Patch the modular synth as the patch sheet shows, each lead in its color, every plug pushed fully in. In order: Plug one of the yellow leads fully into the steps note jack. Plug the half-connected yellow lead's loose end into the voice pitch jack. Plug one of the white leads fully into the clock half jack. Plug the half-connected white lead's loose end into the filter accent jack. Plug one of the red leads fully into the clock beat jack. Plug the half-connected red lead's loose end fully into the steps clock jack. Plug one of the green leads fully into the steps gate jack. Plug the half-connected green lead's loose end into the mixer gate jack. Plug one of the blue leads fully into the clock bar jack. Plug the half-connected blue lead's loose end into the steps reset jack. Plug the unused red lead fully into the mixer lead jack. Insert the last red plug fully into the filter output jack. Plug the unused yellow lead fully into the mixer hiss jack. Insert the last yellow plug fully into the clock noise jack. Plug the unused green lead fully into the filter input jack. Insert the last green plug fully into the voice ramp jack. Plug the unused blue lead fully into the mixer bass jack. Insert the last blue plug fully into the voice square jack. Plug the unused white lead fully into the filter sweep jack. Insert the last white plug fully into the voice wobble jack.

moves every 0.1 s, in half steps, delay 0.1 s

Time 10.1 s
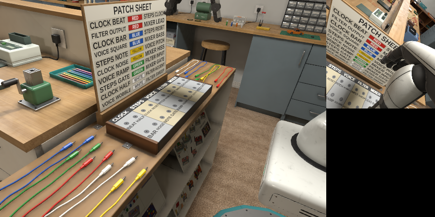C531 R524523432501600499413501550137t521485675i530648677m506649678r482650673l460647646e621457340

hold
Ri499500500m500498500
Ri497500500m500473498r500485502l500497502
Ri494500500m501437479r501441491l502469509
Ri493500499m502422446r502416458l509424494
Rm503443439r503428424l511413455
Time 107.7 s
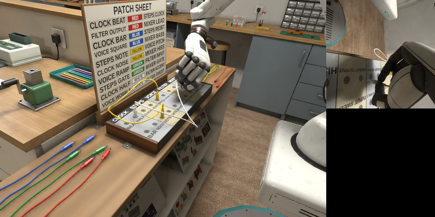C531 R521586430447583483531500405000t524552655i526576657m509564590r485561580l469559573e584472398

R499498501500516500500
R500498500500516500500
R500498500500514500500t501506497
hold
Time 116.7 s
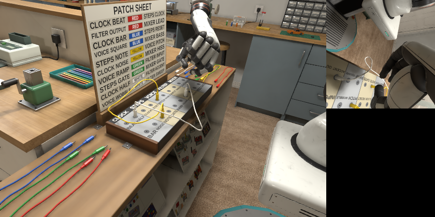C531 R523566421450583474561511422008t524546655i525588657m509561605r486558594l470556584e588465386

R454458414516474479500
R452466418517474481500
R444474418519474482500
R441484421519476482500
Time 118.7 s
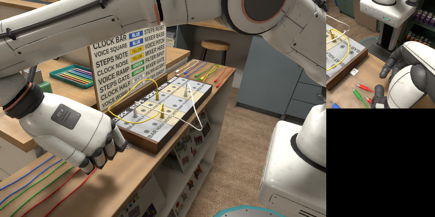C531 R467592349501590544597509477008t524546655i525588657m509561605r486558594l470556584e532504341

R501522501497498500500
hold
R501496501499500501500
hold
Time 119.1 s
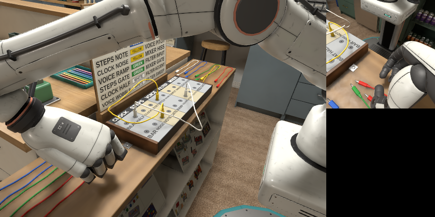C531 R467596349502590543597508478008t524546655i525588657m509561605r486558594l470556584e530508340

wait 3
R503498503
hold
hold
R505508517499502501500
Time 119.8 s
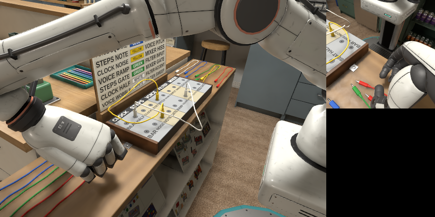C531 R467596349502590543597509478008t524546655i525588657m509561605r486558594l470556584e530507340

R508516534499504501500
R508522540499506501500
R508522534501506501500
R507522524
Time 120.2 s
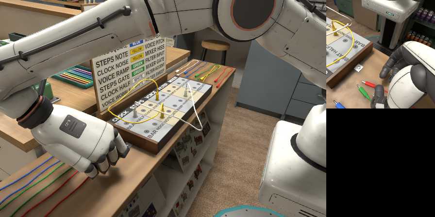C531 R468600355502591542596509475008t524546655i525588657m509561605r486558594l470556584e530507344

R504520516500502500500
R503520509
R503520506
R503512503500500500500
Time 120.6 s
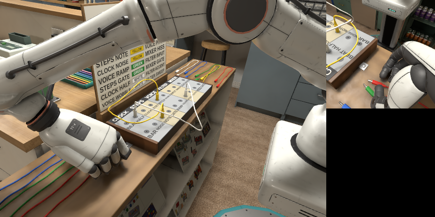C531 R469605358504590543596509473008t524546655i525588657m509561605r486558594l470556584e529509345

hold
hold
Rt500502500i500497500
Rt500504500i500495500
R501500499t500504500
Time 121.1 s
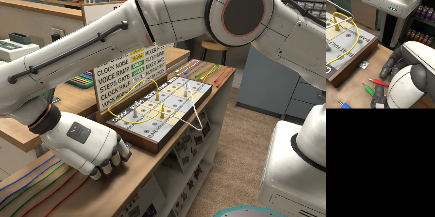C531 R469606359504590543596509473007t524546655i525587656m509561605r486558594l470556584e529509346

Rt500504500i500495500
Rt500503500i500496500
R503500500t500503500i500496500
Rt500503500i501496500
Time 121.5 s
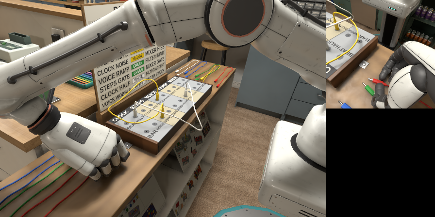C531 R469607358504590543596509473000t524551655i526581656m509561605r486558594l470556584e529510345

Rt500504500i500496501
Rt500499500i500501500
Rt500501499i500499499m500500499r500500499l500500499
Rt500502498i500497498m500500496r500500496l501500496
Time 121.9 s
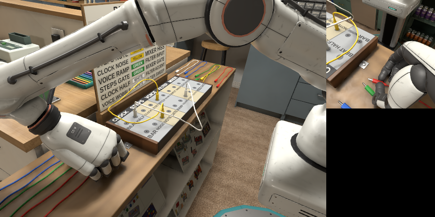C531 R469607358504590543596509473000t524552655i526579657m509561605r486558594l470556584e529510345

R501494501i500497499m500500495
R503488500t500503498m500500495r500500496l501501496
R503484500t500503499m500500495r500500496l501501496
R501480499t500502500i500499500m500500496r500500496
